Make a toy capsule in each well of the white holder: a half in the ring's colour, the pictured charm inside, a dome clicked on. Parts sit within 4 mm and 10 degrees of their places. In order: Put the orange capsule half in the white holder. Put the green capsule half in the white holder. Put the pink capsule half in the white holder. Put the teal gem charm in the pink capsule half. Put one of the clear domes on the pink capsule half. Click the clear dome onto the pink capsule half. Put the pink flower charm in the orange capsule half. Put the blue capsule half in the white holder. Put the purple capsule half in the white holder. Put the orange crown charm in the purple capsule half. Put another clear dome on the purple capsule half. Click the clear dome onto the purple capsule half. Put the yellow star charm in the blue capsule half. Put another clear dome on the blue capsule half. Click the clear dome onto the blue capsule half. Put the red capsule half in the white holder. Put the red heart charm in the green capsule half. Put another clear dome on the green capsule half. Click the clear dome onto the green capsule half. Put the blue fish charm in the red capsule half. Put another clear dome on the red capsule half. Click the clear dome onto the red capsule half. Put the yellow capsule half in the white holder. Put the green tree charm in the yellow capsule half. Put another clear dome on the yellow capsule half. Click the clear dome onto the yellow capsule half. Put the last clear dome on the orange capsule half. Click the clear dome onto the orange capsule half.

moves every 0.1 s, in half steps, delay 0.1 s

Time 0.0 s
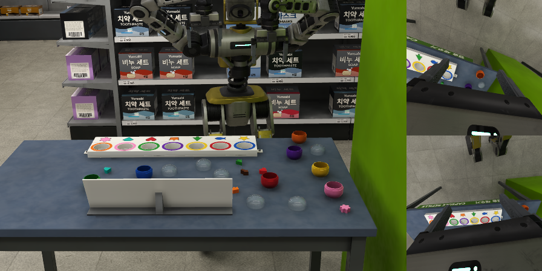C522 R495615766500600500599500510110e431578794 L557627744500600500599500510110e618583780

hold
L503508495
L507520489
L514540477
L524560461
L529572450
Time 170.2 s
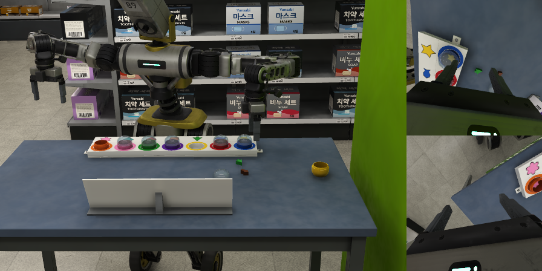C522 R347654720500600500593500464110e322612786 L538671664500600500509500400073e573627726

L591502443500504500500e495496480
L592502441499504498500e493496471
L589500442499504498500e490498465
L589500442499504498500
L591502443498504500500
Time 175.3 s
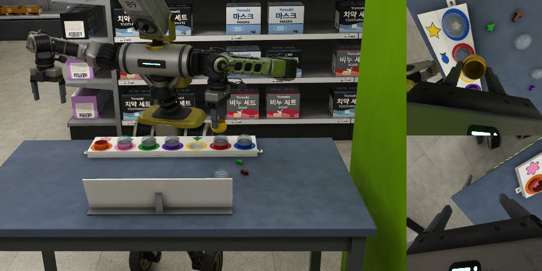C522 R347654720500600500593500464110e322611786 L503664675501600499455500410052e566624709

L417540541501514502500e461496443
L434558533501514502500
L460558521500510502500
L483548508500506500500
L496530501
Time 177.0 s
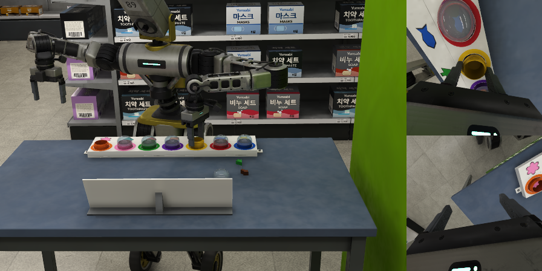C522 R347654720500600500593500464110e322611786 L485685684501600500445501417052e556627694

hold
hold
hold
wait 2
L500484500
L502466499
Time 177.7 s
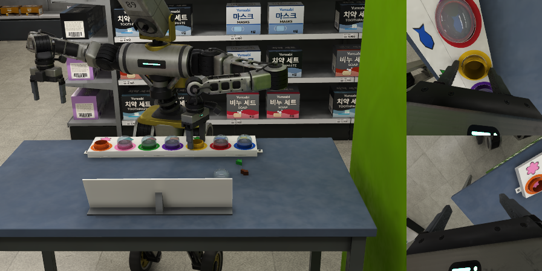C522 R347654720500600500593500464110e322611786 L485686684501600500445501417067e556627694

L515446489500502502500
L533434477500504500500
L553446462500504500500
L570468452500504500468
L582484447
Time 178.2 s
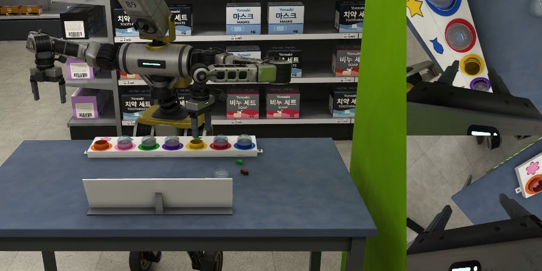C522 R347654720500600500593500464110e322611786 L492673679500600500443500418067e561624700

L583494443500504500500
L583502443
L582508445499504498500
L577520449499504498500
L567534455500504500500
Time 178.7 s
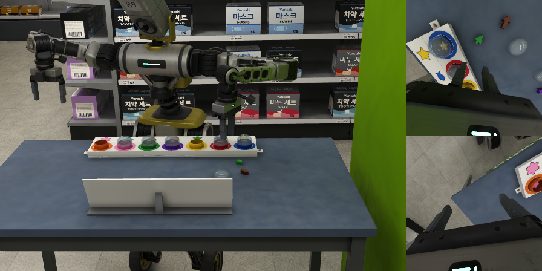C522 R347654720500600500593500464110e322611786 L515672664500600501440500420035e568625712

L539540475
L510534492498502500500
L496522501
L496512501
L496506501
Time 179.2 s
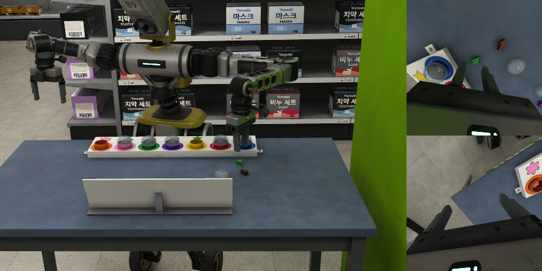C522 R347654720500600500593500464110e322611786 L523680658500600500439500421035e569626714

hold
hold
hold
L500512500500498500500
L500526500
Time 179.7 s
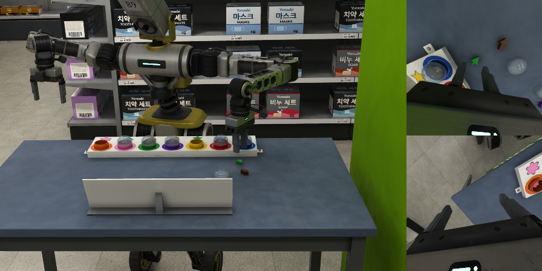C522 R347654720500600500593500464110e322611786 L523681658500600500439500421035e569626714

L498538500500498500500
L500544500500498500500
L500534500500498500500
L500520500500498500500
L500512500
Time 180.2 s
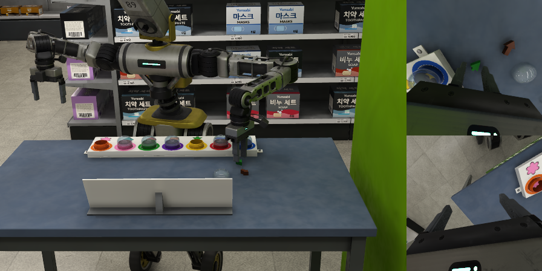C522 R347654720500600500593500464110e322611786 L523690658500600500440500420035e569627713

hold
L500502500
L500500500500500500481
hold
hold
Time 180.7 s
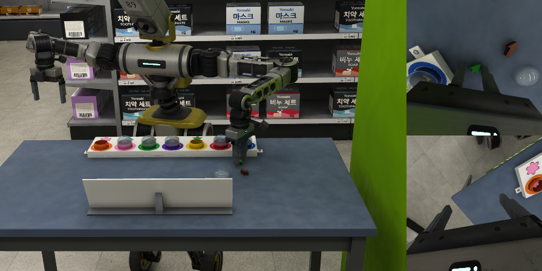C522 R347654720500600500593500464110e322611786 L523692658500600500441500420027e569627713

hold
L498498500
L498484500
L498466500
L494440507500508500500
L482422514500518500500
